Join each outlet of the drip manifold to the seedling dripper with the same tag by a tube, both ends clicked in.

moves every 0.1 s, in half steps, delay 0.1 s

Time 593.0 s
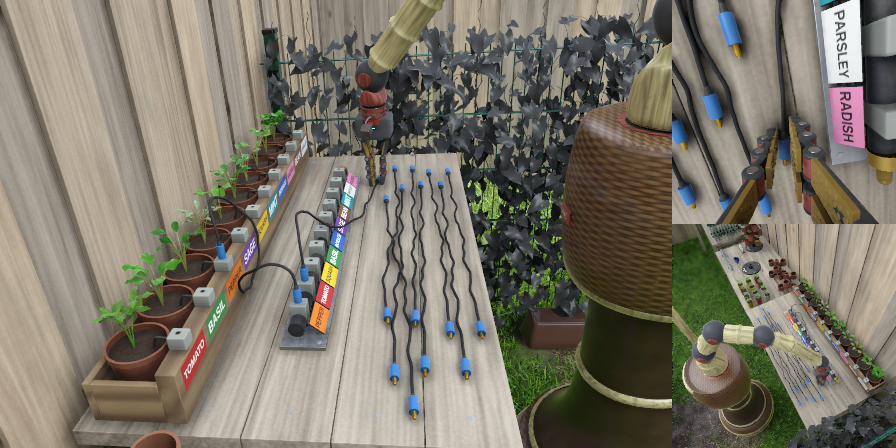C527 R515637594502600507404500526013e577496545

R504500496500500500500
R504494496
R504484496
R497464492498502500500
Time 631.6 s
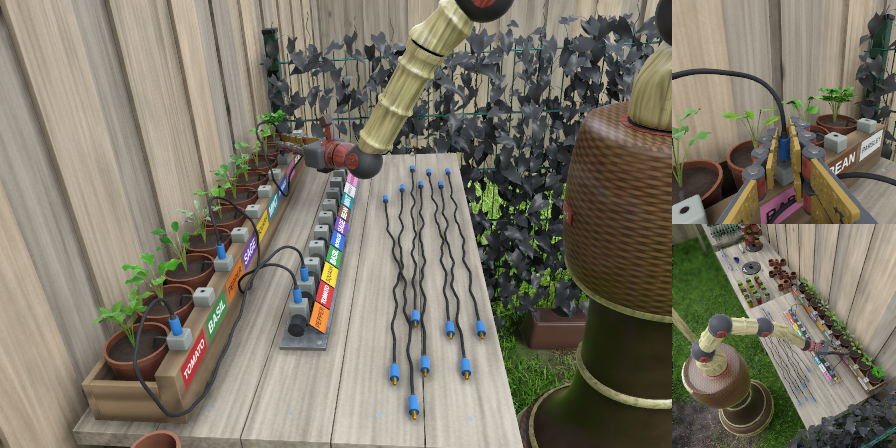C527 R456605583429503570570499571012e565519518

R514550497
R514550499493500489500
hold
hold
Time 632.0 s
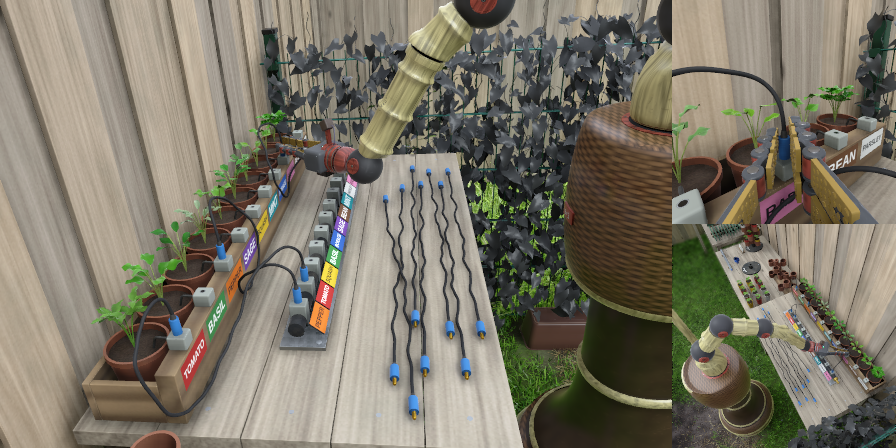C527 R456606583429502571571498571012e564521518

R514538499
R510520499496500494500
R506502498498500498500
R504494500500500500500
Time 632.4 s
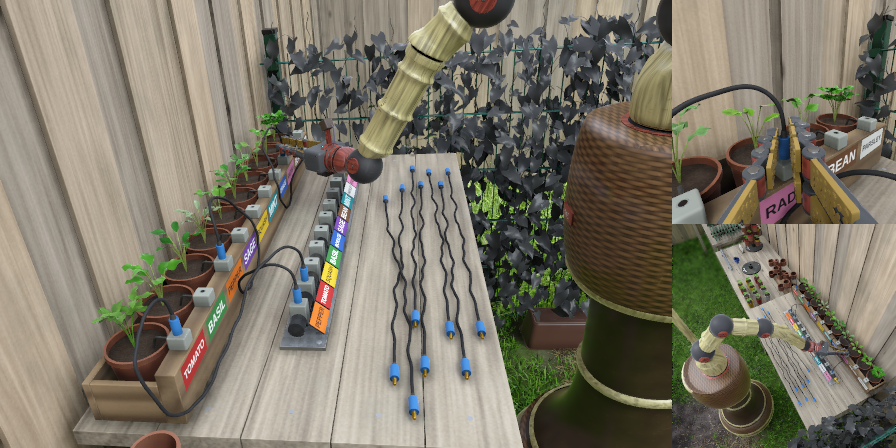C527 R456606583429502571571498571012e564521518

R502488500
R504490500
R504492500
R504494500
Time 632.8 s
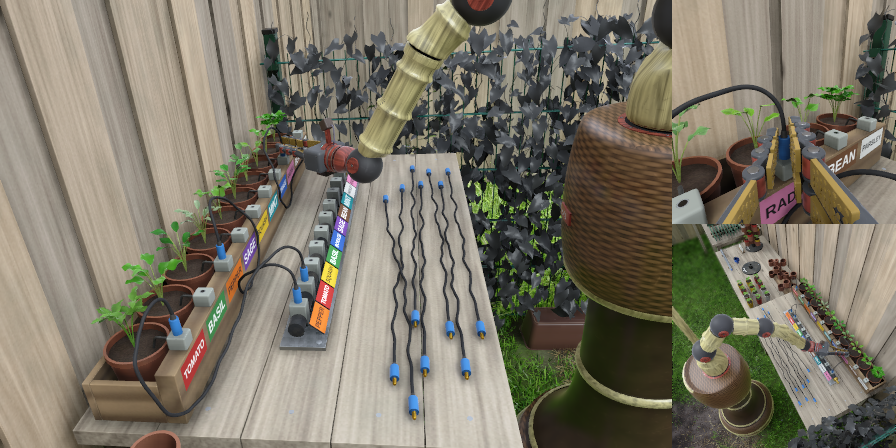C527 R456606583429503570570498571012e565519518

hold
hold
R504494498500500500510
hold
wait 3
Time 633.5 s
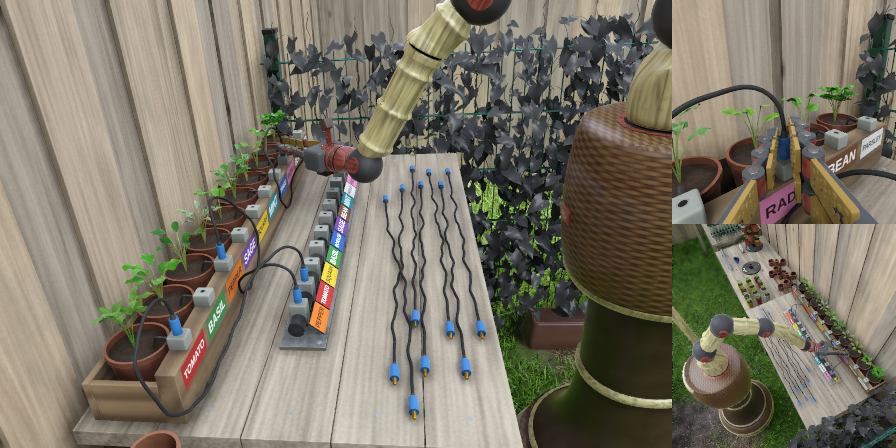C527 R456606583429502570570498571015e565519518

hold
hold
hold
R504496496
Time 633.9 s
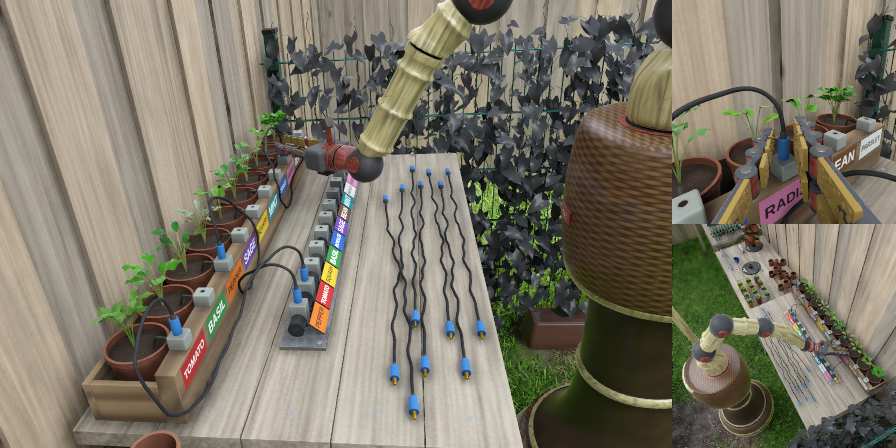C527 R456606583429503570570498571022e565519518

R511490493
R521480481
R532470468
R544458449494502496500
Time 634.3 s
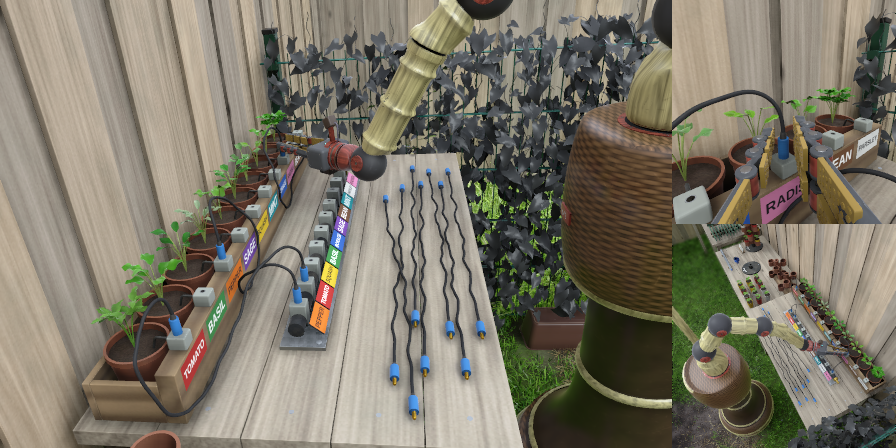C527 R460603580429503570570498571022e567514516

R553454427489506489500
R556456408479510481500
R557470392468514472500
R554478381458518465500
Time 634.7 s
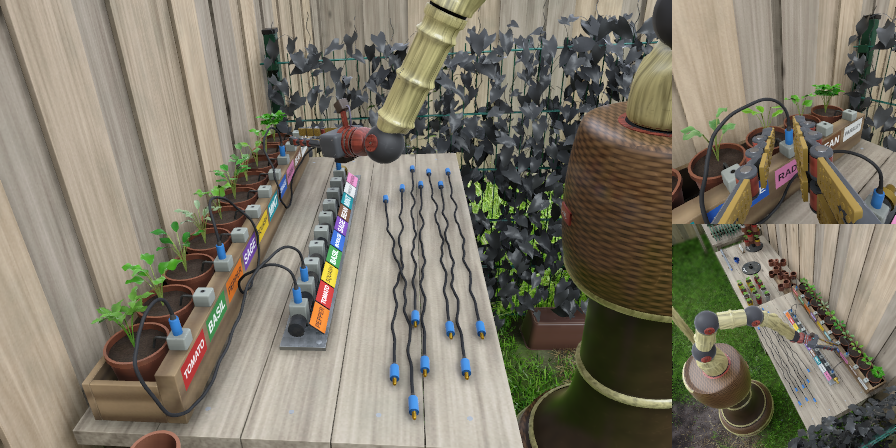C527 R471596562435522573574499567022e574493504

R553488371451520461500
R551492369447522460500
R549492373446520462500
R546492377446520464500
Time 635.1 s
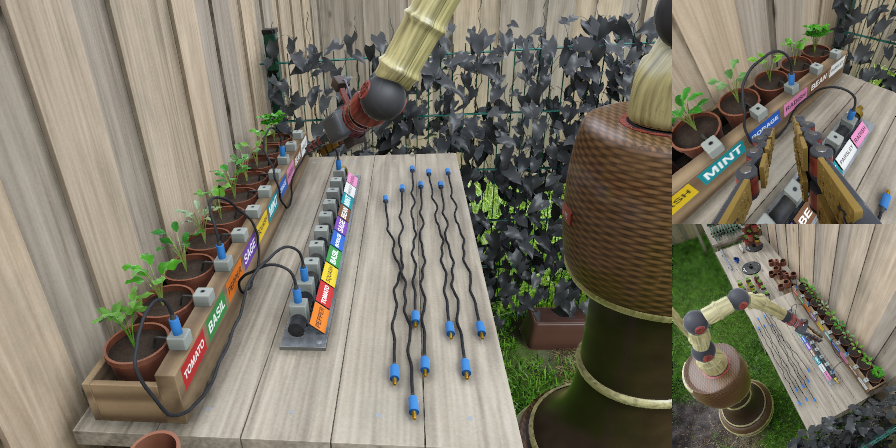C527 R482594535456562565583500556022e579470492

R549492375446520468500
R547494369448520472500
R543500367453518477500
R537508364461518481500
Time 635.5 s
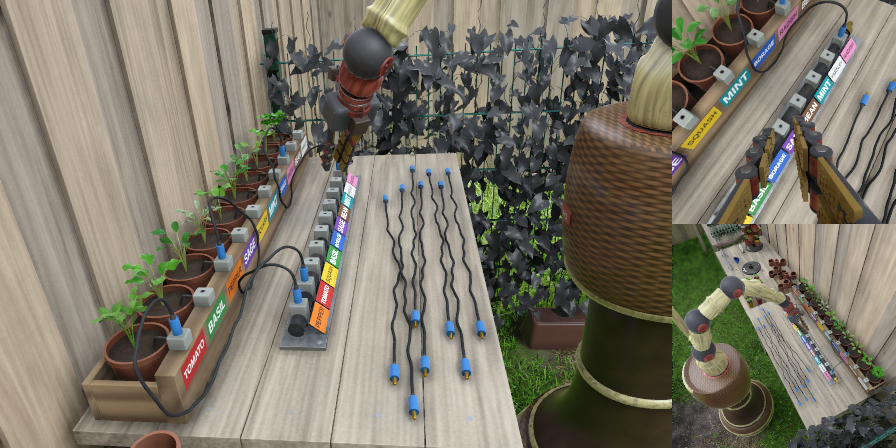C527 R492593508478587543590501544022e579458486

R531518362471516486500
R527522362477516490500
R525526363480516493500
R523526363482514493500
